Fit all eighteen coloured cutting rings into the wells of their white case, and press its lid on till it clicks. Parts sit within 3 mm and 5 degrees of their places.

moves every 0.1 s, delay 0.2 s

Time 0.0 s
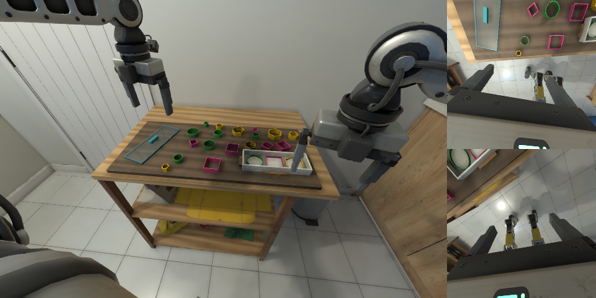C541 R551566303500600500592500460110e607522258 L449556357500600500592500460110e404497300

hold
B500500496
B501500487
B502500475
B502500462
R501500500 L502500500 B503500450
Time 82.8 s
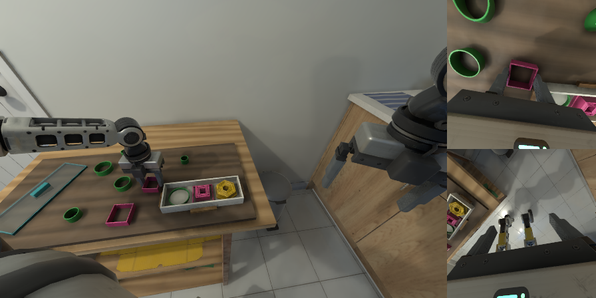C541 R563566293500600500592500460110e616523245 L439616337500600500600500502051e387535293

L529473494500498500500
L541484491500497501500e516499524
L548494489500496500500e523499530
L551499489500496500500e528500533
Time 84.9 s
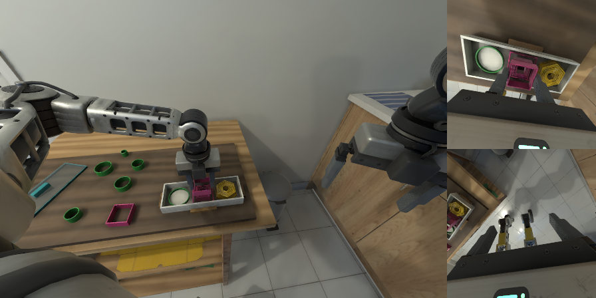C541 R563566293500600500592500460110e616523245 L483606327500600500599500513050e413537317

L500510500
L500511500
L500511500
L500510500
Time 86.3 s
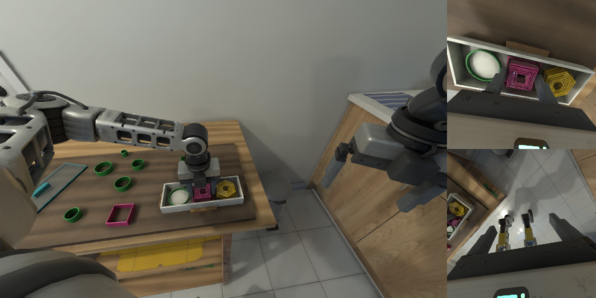C541 R563566293500600500592500460110e616523245 L483615327500600500599500514058e414540318

L481479495500501500500
L463489489500501500514
L452496485500501500500
L450499485500502500500
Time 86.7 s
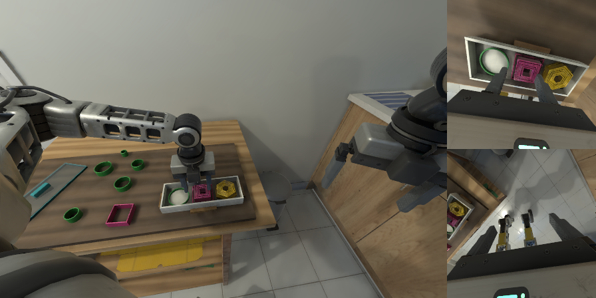C541 R563566293500600500592500460110e616523245 L478607325500600500599500513058e410538315

L449501485
L449500484499502501500
L449500484
L449500485500502501500
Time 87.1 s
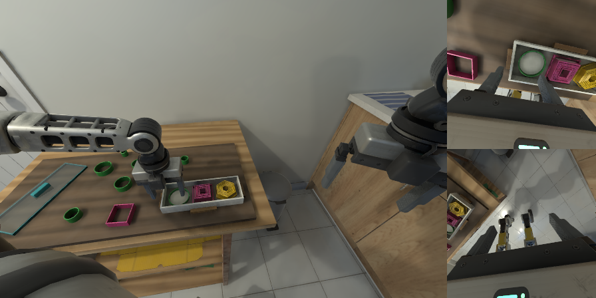C541 R563566293500600500592500460110e616523245 L456607319501600500599499511072e392535299

L450501485e476493444
L453502486500501500500e482495446
L462503489e489496456
L473503492500501500500
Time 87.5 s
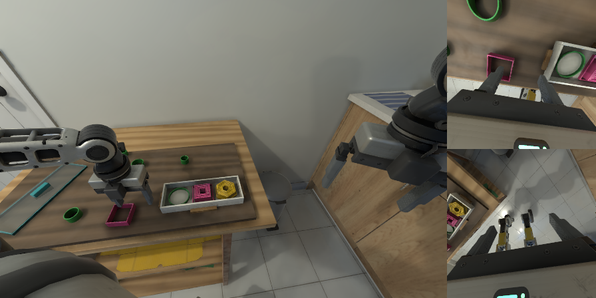C541 R563565293500600500592500460110e616523245 L435606312500600500600500508072e379531276

L486506496
L495507499
L500505500
hold
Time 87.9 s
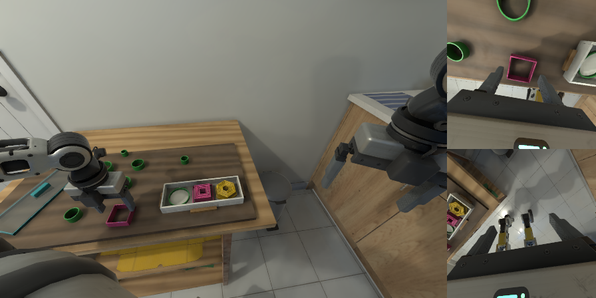C541 R563566293500600500592500460110e616523245 L425609310500600500600500507072e376530262

L500500500
hold
L500501500
L500505499
L499510499
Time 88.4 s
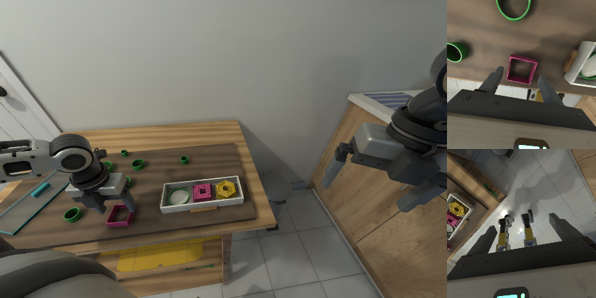C541 R563566293500600500592500460110e616523245 L425610310500600500600500507072e376530263

L499514499
L500515500
L501510500
hold
